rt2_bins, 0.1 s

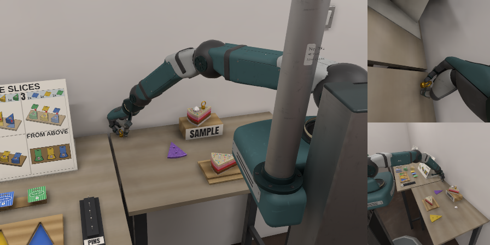R 662 452 15, 19 -11 -97, 60 80 3, 8, tips 12 29 124, 18 61 125, 7 45 76. Base. Camera -562 445 785, 84 -16 -51, -17 -98 2

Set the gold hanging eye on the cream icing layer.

0 128 128 128 128 128 128 228 130 127 128 127 128 128 128 128 128 128 128 128
